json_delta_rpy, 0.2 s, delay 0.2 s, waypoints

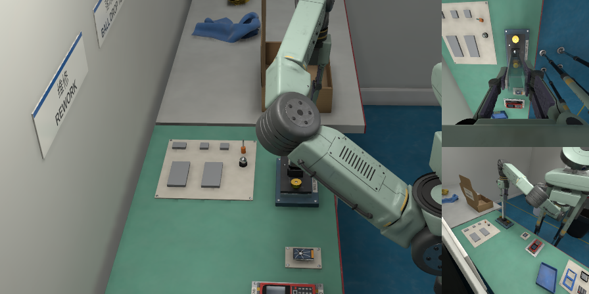R 386 -443 256, 9 3 -100, -97 23 -8, 29. Base. Camera 716 845 1059, -8 -81 -58, -99 13 -4

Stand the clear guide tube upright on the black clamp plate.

{"arm": {"position": {"x": -1.5, "y": -0.5, "z": -7.3}, "rotation": {"roll": 0.0, "pitch": 0.0, "yaw": 1.0}, "grip": 0.19}, "base": {"forward": 0.1, "left": -0.1, "turn_left": 0.0}}
